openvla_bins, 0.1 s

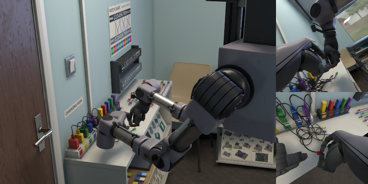R -21 172 1625, -14 99 -7, -38 1 93, 1, tips 16 35 108, 22 56 109, 5 45 64, -12 42 58, -28 39 52. L -53 144 1556, 27 29 92, -9 96 -28, 7, tips 21 -28 124, 22 -66 125, 5 -34 76, -11 -33 67, -26 -33 61. Base. Camera 785, -3 -94 -34

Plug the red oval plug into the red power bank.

128 128 127 127 128 129 2 128 128 128 128 128 128 128 128 128 128 128 128 128 128 128 128 128 128 128 128 128 19 128 128 128 128 128 128 128 128 128 128 128 128 128 128 128 128 128 128
